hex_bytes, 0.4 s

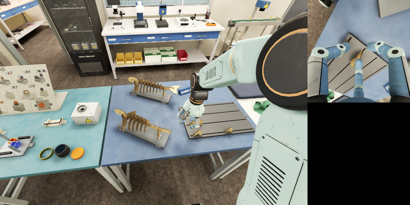R 181 549 382, -1 100 -4, -29 3 96, 39, tips 0 -28 147, 24 14 146, -24 14 146. Base. Camera 662, 0 73 69, 100 0 0

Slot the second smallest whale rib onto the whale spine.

53F7209858037FCA01B98800800800800800800800800800800800800
